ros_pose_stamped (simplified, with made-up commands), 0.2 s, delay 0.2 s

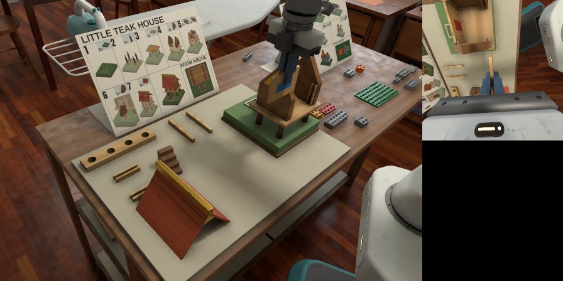R 437 -70 273, 1 1 -100, -91 42 0, 5. Base. Camera 346 620 651, 27 -71 -66, -92 -40 5
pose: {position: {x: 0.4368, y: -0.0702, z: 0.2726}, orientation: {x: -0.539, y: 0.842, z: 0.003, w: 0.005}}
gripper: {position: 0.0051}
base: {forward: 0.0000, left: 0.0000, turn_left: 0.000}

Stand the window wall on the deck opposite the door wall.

pose: {position: {x: 0.4011, y: -0.1623, z: 0.2910}, orientation: {x: -0.539, y: 0.842, z: 0.002, w: 0.002}}
gripper: {position: 0.0001}
